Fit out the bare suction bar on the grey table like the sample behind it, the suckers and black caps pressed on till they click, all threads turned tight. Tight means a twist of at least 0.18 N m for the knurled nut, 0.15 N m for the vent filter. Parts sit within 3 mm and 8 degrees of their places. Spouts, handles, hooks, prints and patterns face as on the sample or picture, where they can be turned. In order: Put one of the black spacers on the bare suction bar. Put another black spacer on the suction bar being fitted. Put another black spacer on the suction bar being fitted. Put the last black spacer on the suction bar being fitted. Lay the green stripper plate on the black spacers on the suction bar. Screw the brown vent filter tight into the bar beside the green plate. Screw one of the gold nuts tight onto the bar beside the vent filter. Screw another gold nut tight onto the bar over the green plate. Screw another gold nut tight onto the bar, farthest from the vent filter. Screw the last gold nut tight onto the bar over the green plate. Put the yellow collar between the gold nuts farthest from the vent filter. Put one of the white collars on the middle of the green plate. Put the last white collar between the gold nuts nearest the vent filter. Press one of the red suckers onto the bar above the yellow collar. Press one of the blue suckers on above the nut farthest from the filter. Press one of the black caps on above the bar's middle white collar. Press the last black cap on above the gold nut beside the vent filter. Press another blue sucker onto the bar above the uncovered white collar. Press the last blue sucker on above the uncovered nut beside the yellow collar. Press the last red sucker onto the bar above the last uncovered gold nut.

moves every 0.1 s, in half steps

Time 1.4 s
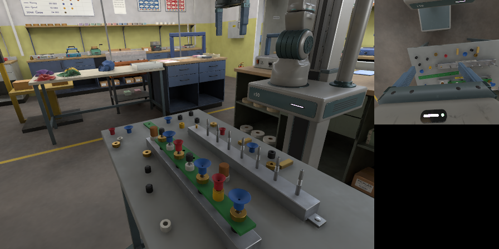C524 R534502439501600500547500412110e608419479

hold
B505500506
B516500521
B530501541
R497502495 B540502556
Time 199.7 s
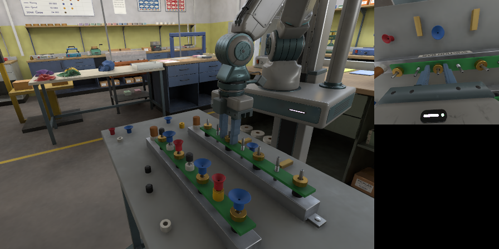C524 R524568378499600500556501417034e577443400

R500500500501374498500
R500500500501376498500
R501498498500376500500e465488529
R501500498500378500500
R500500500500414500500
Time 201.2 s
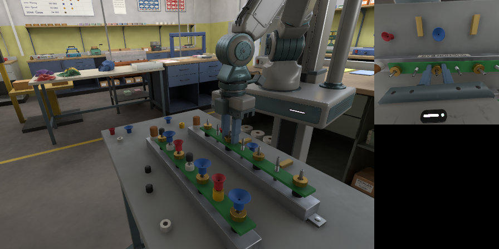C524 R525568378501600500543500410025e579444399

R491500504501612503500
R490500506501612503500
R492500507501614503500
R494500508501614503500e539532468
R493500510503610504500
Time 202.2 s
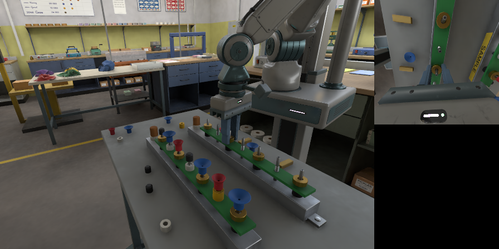C524 R524568377501600499423500436025e590453390

R494500511502534501500
R494500511501568503500
R495500511503586504500
R495500511504582502500e526532475
R496500512502556501500
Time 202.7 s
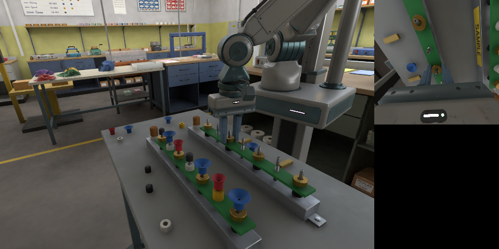C524 R524568377500600499402500480025e594457386

hold
R496500507
hold
R496500507502504501500
R496500507502512501500
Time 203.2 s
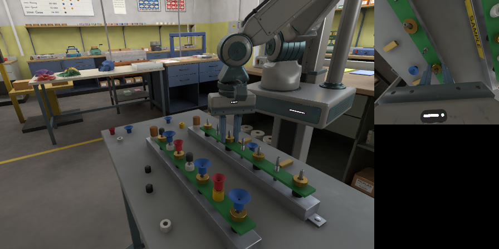C524 R524568377500600499400500492025e595458386

R496500507502518501500
R497500505502516501500
hold
hold
R495500504502510501500
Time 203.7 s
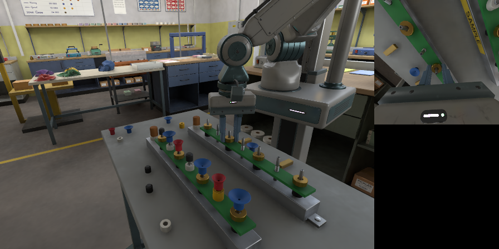C524 R524568378501600500400501500025e595459385

R495500504502518501500
R495500504501516503500
R496500503
hold
hold
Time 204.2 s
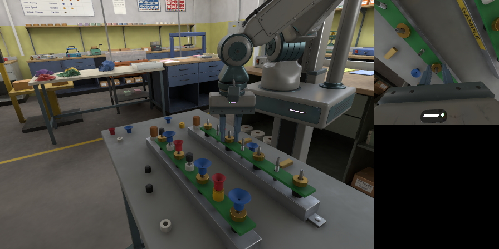C524 R524568378500600500400500508025e596460385

R496500503500510500490
R496500503500518500500
R496500503501516503500
R496500500501508503500
R495500502
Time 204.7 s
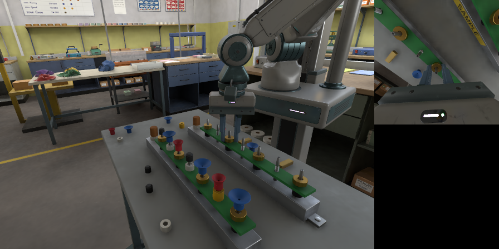C524 R524568378500600500401500516024e597460384

hold
R496500500
R495500502
hold
R495500502499502502500
hold
R495500502499504502500
R495500502499510502500
R495500502499518502500
R495500502502516501500
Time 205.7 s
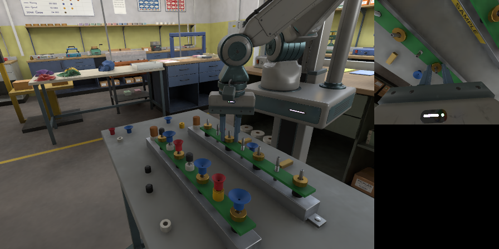C524 R524568378500600500402501520024e597460384

hold
hold
R493500501499504502500
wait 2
R500500500500500500500
hold
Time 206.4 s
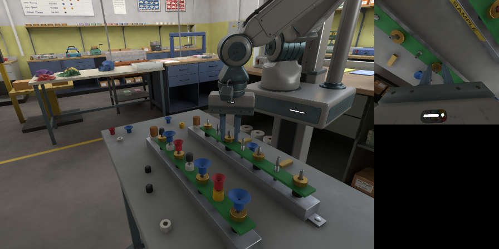C524 R524568378501600500403501525024e597461384

hold
R497500501
R497500501500500500510
hold
R500500500
hold
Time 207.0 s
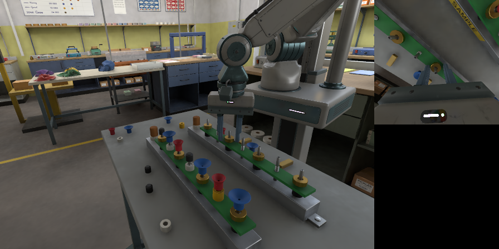C524 R524568378501600500403501525034e597461384

hold
R497488501499502502500
R495472502
R491456509499494502500
R486450518500480500500
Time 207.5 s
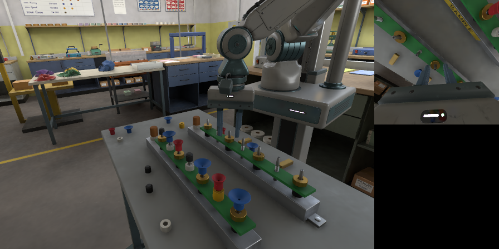C524 R524565378500600500403500525034e598458386

R472464546501452498500
R453484577501422498500e437456535
R439498601501396498500e412452544
R433500612501384498500e399452556
R431498615501378498500e394454567
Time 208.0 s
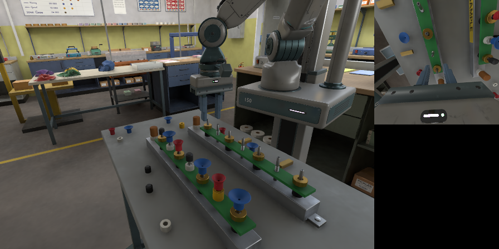C524 R512559398500600500410500456034e581446396

R429500616501376498500e394462574
R430508615501376498500e394472576
R431520613500376500500e393486573
R438542603500390500500
R448560588500408500500
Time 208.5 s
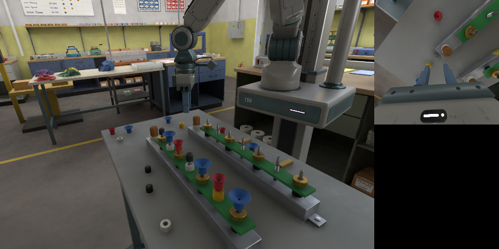C524 R496562424500600500485500401034e554441415

R466558557501438498500
R483538529500468500500
R495518509
hold
R500500500500500500500
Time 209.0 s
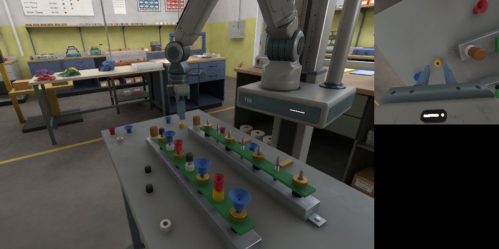C524 R490572435500600500523500403034e542444420

hold
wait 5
R501500498
hold
hold
hold
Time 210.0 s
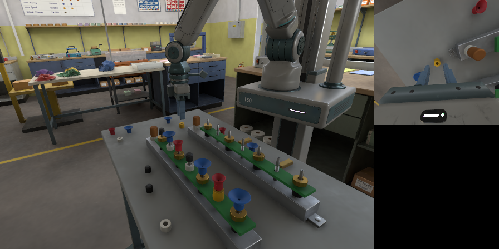C524 R490572435500600500523500403034e542444420

R501510498
R502520496
R502532496
R502536496
R501534498
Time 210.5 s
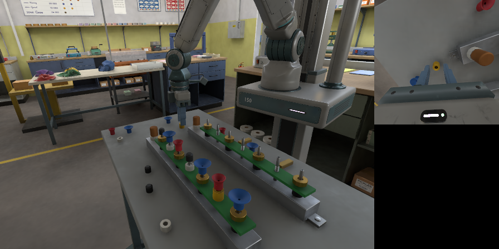C524 R490578434500600500523500403034e539447419

R501528498
R499518502
R500508500
R500502500
hold
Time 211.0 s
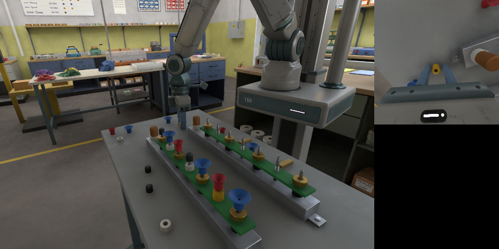C524 R490582434500600500523500403034e536450419

R500500500500500500481
hold
hold
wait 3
R501486498
R505466489
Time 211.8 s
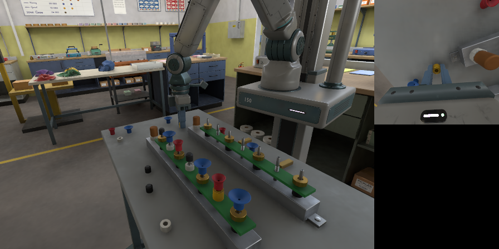C524 R490580434500600500523500403019e537449419

R518432464e568462481
R536404435
R552392408
R563398391
R566428381
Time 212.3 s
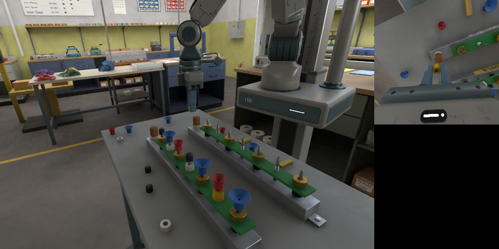C524 R501557413500600499523499403019e561437416

R568460377
R568486377500502500500e569502466
R570496378e563512461
R570502378
R569502380
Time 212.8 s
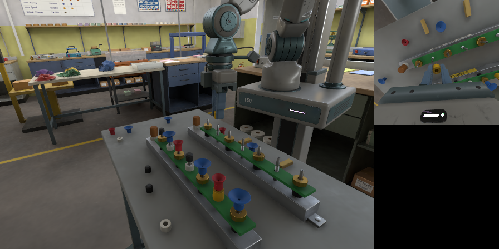C524 R517554385500600500522500402019e579437408

R567500379
R567500379
R569502380e549532458
R567502384
R560500396
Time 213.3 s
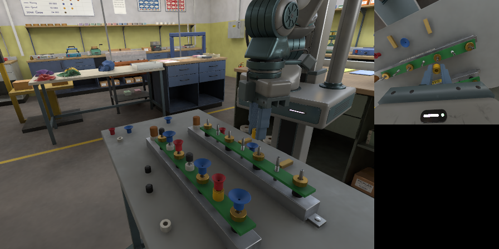C524 R536554352500600500522500402019e591444398

R548500415
R529504448
R513506475
R503506495
hold
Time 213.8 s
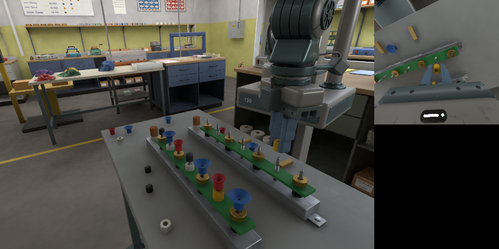C524 R541555342500600500522500402019e595449393

hold
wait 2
R502502501
R504506502
R505512503
R504514505
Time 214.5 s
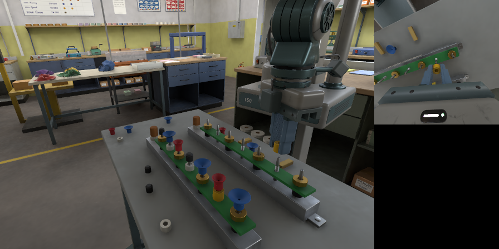C524 R542556343500600500522500402019e595449393

R504514505
R503514504
R502516501
R500518500
R500520500
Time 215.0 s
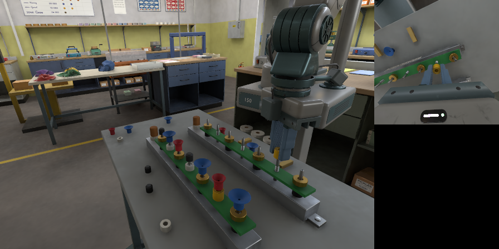C524 R542560343500600500522500402019e595450392

R500520500
R500522500
R500522500
R500522500e501514489
R500522500e501512489
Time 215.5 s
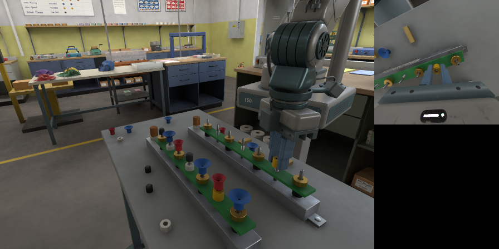C524 R542566343500600500522500402019e594453390

R500518500e500510491
R499512502e498506495
R500506500
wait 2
R500500500
hold
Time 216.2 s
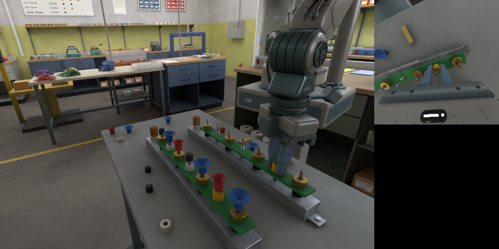C524 R542568343500600500522500402019e594454388

hold
hold
R500500500500500500510
hold
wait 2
R500494500
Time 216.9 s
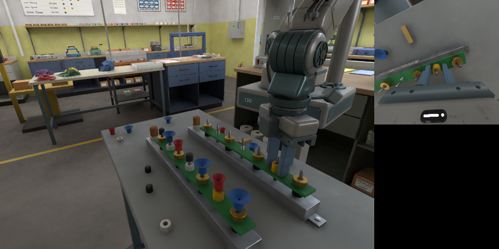C524 R542568343500600500522500402029e594455388

R500480500
R495460497498498499500
R480442492500494500500
R453440482500486500504
R417464469500476500500
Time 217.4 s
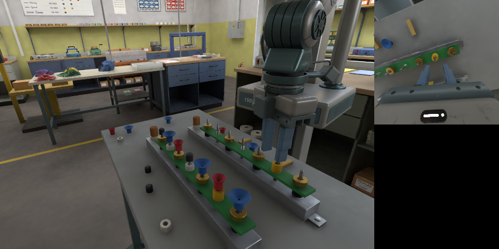C524 R536557341500600499529499404033e592451391

R387488457500466500500
R369502453500462500500e407560463
R368502450500460500500
R368502450500460500500
R370508451500460500500
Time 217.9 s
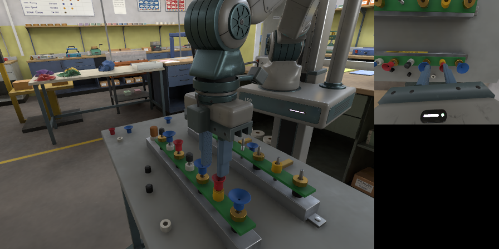C524 R504556329500600500559500419033e568466384

R377522455498464499500
R394542461497468501500
R429564472497478501500
R462574483497488501500
R487558491
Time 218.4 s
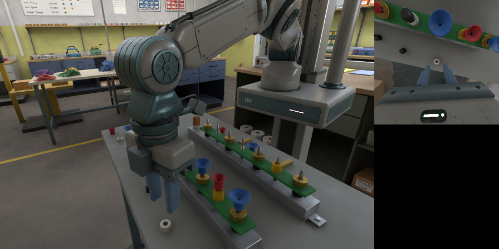C524 R484568322500600500574500433033e545491382

R495534497499498502500
R501512498
R503504499500500500500
hold
hold
hold
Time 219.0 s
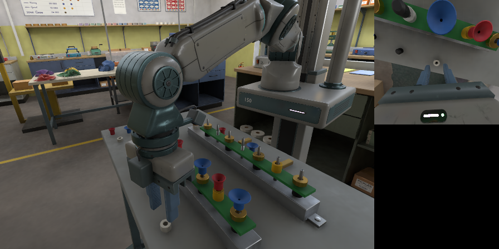C524 R484572321500600500575500433033e545494382

R500508500
R502518501
R502530501
R502536501
R500534500
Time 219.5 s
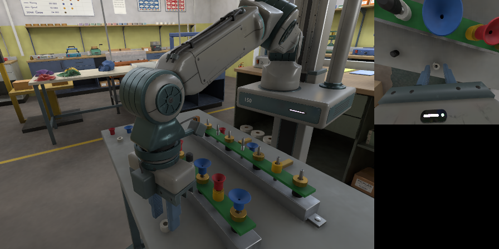C524 R484578321500600500575500433033e544497382

R500528500
R500516500
R500508500
hold
R500500500500500500482
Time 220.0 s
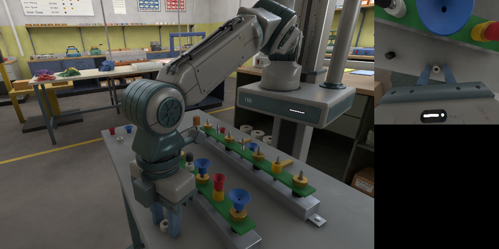C524 R484582321500600500574500433033e544499381

R500500500
hold
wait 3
R500486500
R501468503
R507436508e519452498
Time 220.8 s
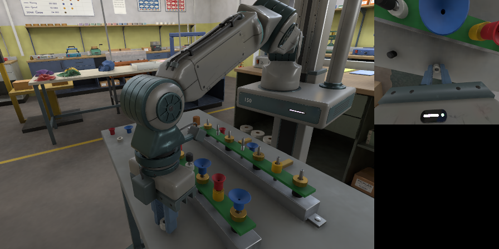C524 R484579321500600500574500433019e544497382

R516410517
R540394536
R563398562
R584422582
R593452591e590376540
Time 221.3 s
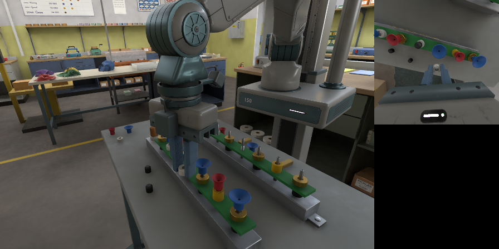C524 R496556333500600499574499433019e559467386

R595480594
R595494596
R595500596
R590500591502502501500
R580500580
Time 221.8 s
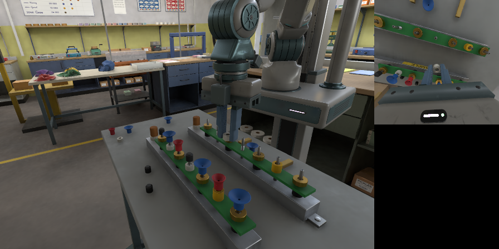C524 R520554356500600499574499433019e577444399

R564502564e539462538
R538504540503500499500
R518506518
R504506505
hold
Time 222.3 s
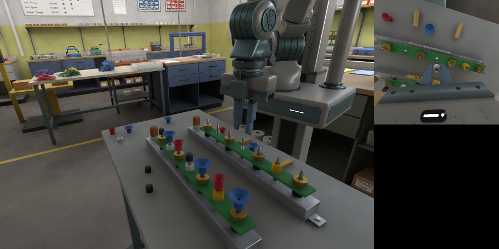C524 R529555365500600500574500432019e583439405

hold
R500500500
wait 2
R501506503
R504514505
R504520505
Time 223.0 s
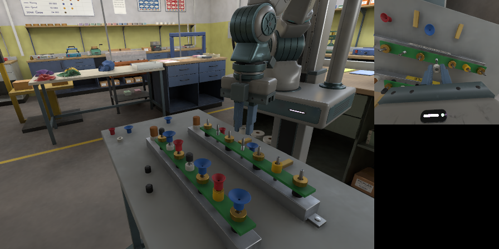C524 R530557366500600500574500432019e583439404

R503522504498500499500
R501520503
R501518503
R500518500
R500522500
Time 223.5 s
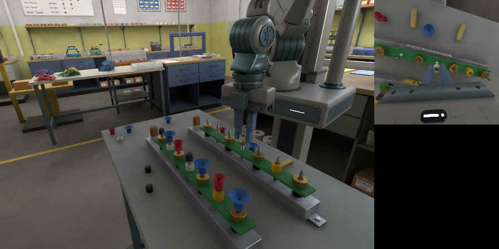C524 R530561366500600499574499432019e581441403

R500522500
R500522500
R500522500
R500522500
R500518500
